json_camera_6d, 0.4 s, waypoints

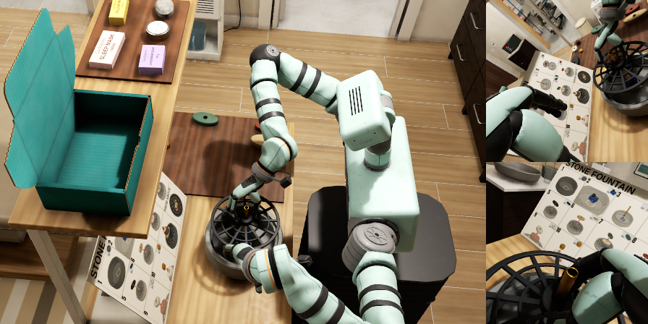R 5 143 1421, 3 90 44, -99 10 -13, 29, tips 13 16 104, 20 59 105, 6 58 105. L 4 232 1143, -5 63 78, 59 65 -49, 81, tips 13 10 103, 18 -89 104, 3 -90 105. Base. Camera 1345, 4 -63 -78
{"right": {"position": [0.005, 0.143, 1.421], "rotation": [0.165, 0.432, -0.887, -0.986, 0.101, -0.135], "gripper": 0.029, "thumb": [0.013, 0.016, 0.104], "index": [0.020, 0.059, 0.105], "middle": [0.006, 0.058, 0.105]}, "left": {"position": [0.004, 0.232, 1.143], "rotation": [0.807, -0.435, 0.400, 0.589, 0.645, -0.486], "gripper": 0.081, "thumb": [0.013, 0.010, 0.103], "index": [0.018, -0.089, 0.104], "middle": [0.003, -0.090, 0.105]}, "base": [0.000, 0.000, 0.000]}

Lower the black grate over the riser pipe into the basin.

{"right": {"position": [0.002, 0.186, 1.473], "rotation": [0.165, 0.432, -0.887, -0.986, 0.100, -0.135], "gripper": 0.015, "thumb": [0.014, 0.030, 0.101], "index": [0.019, 0.052, 0.103], "middle": [0.005, 0.051, 0.103]}, "left": {"position": [0.004, 0.232, 1.143], "rotation": [0.807, -0.435, 0.400, 0.589, 0.645, -0.487], "gripper": 0.081, "thumb": [0.013, 0.010, 0.103], "index": [0.018, -0.089, 0.104], "middle": [0.003, -0.090, 0.105]}, "base": [0.000, 0.000, 0.000]}
